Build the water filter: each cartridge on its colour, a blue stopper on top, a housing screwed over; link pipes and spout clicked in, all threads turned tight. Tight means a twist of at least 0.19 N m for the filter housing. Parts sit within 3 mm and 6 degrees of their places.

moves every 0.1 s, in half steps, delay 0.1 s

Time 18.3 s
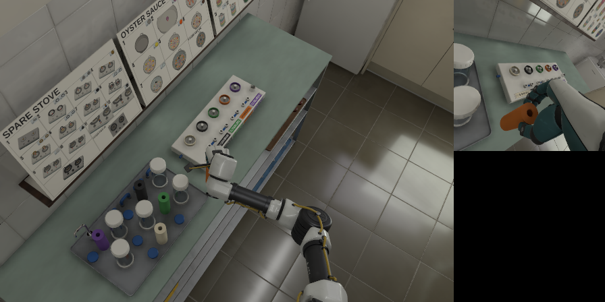C559 R513823428500600499488501599031t515525624i524570625m506571625r490542556l478542551e583779355

R554492590
R546494569
R532496545
R516498520
hold
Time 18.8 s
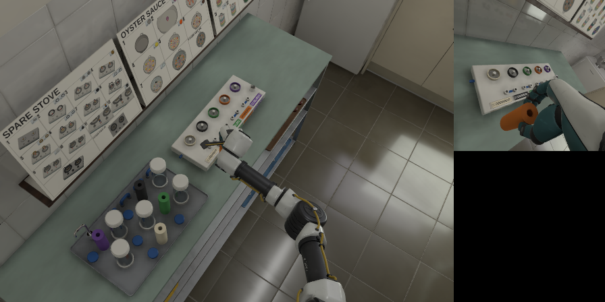C559 R524822447500600499488501599031t515525624i524570625m506571625r490542556l478542551e578775358

hold
R501496494
hold
hold
B500499500
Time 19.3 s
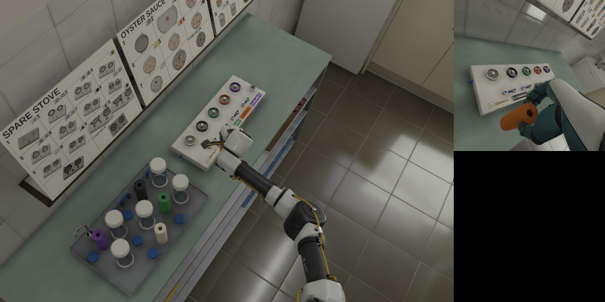C559 R524822447500600500488500599031t515525624i524570625m506571625r490542556l478542551e577776357

B499497501
B498494502
B497490504
B495487505
B494483506
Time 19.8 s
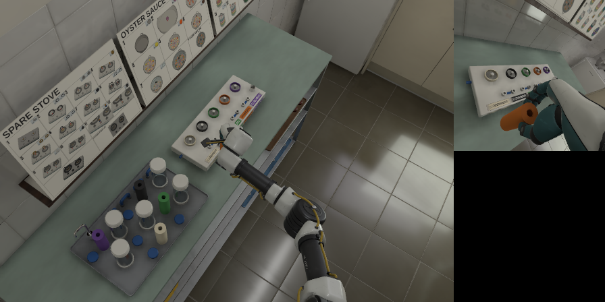C559 R524822449500600500487500599031t515525624i524570625m506571625r490542556l478542551e577776359

B493480506
B493476507
B492474509
B491471510
B489469511
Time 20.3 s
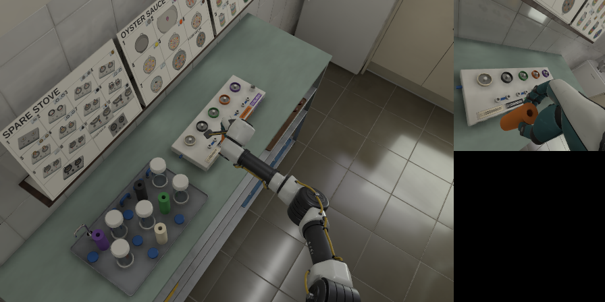C559 R525822459500600500485500599031t515525624i524570625m506571625r490542556l478542551e581776369

B489467511
B488464512
B488462512
B488461513
B487460514
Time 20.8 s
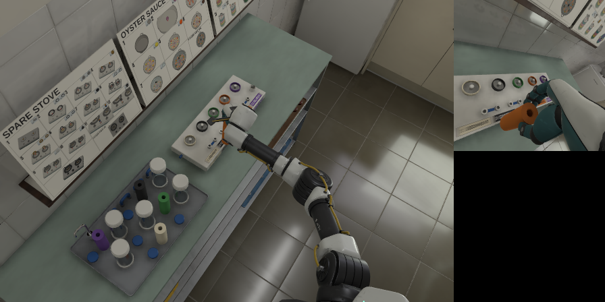C559 R527822473500600500481500598031t515525624i524570625m506571625r490542556l478542551e586776385

B487459514
B486458514
B486458514
B486458514
B487457514
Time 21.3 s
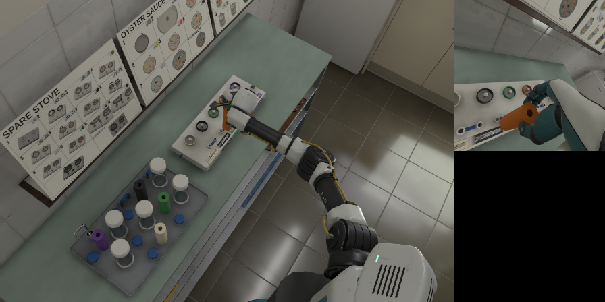C559 R527822489500600500476500597031t515525624i524570625m506571625r490542556l478542551e591776405

B487458514
B487459514
B487461514
B488461513
B488463512
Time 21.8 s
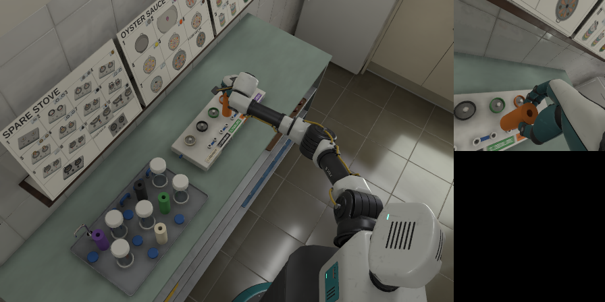C559 R526822506500600500471500596031t515525624i524570625m506571625r490542556l478542551e595776425

B489465511
B489467512
B490469511
B491472509
B492475508
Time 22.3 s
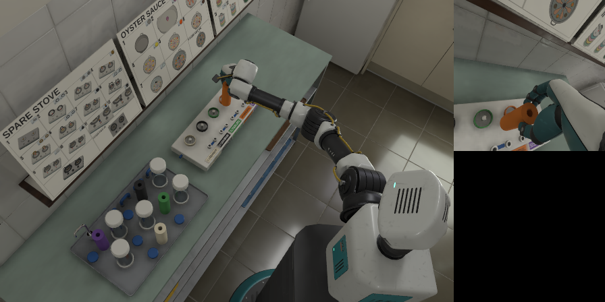C559 R526822520500600500467500594031t515525624i524570625m506571625r490542556l478542551e597776442

B493479507
B494481507
B495484505
B496488504
B497492503
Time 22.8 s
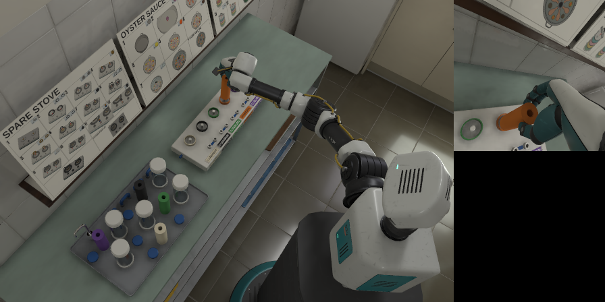C559 R525822528500600500465500594031t515525624i524570625m506571625r490542556l478542551e598776452

B498495502
hold
hold
hold
hold
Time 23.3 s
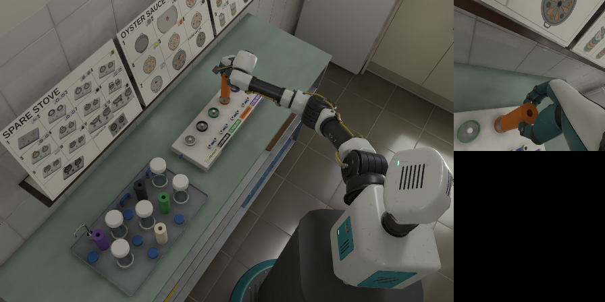C559 R525822529500600500464500593031t515525624i524570625m506571625r490542556l478542551e599776455

hold
R504516499500500502500
R506534499501500504500
R508538497
R503526495
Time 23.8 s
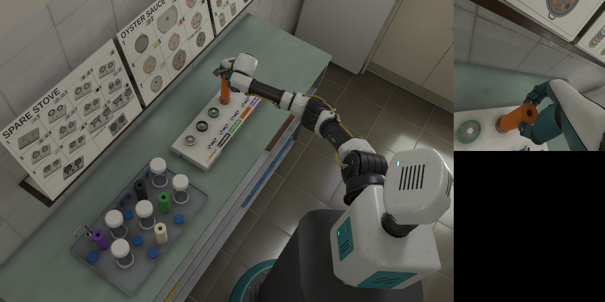C559 R525827529499600500464500593031t515525624i524570625m506571625r490542556l478542551e598777454

R501518496
R501518496
R501516496
R502510498
hold
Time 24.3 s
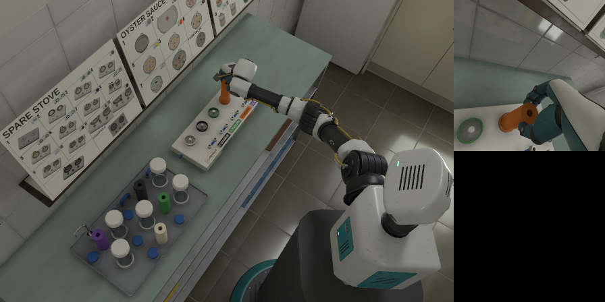C559 R525833529498600500464499593031t515525624i524570625m506571625r490542556l478542551e597780452

hold
R503498495
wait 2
Rt501508499i499496499m500496499
Rt500499500i500499500m500499500
Rt500498500i500502500m500502500
Rt500496500i500504500m500505500
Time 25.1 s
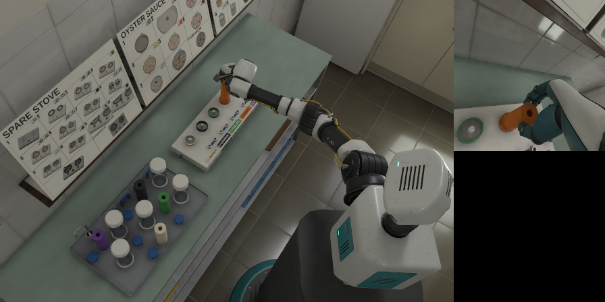C559 R525833529498600500464499593032t516523624i524571625m506571625r490542556l478542551e597781451

Rt500492500i500509500m500509500r500499502l500499501
Rt500492500r501497503l501498505
Ri500505500m500504500r500499506l500499503
Rt500498500r500499504l501498506
R501486496r500500503
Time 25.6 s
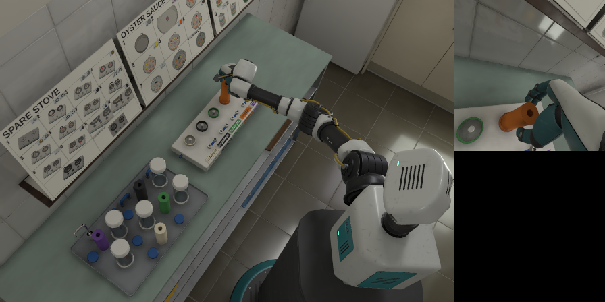C559 R526833529499600500464499593050t515515624i524579625m506580625r490540559l478540554e597781451

R501472496r500500502
R499454492502498500500r500500502l500500502
R497438484500494500500r500500502
R490436465500488500500r500500502
R479446437500480500500r500500502
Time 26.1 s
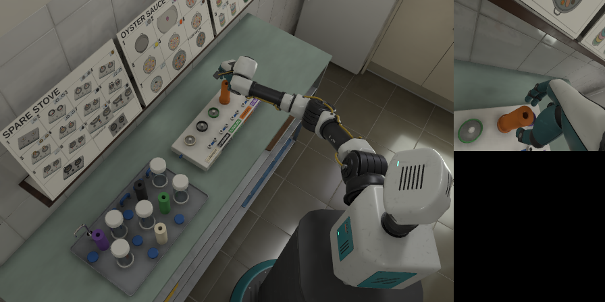C559 R525826528499600501463499593050t515514624i524580625m506580625r490540564l478539559e600777454

R468462410500474500500
R462472395498470500500
R461480389498468498500
R458486385498468498500
R458490387500468500500
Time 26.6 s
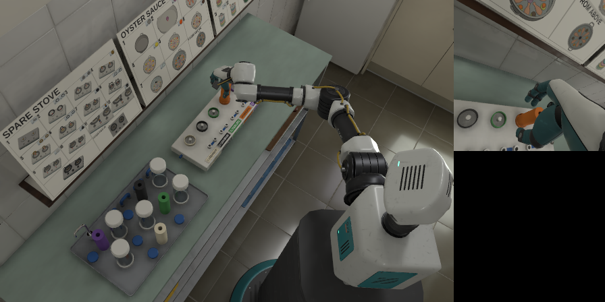C559 R517818507499600501444499583050t515514624i524580625m506580625r490540566l478539559e609766460

R456492388498470500500
R456492388498468500500
R455492390498470500500
R455494390500470500500
R453496390500470500500
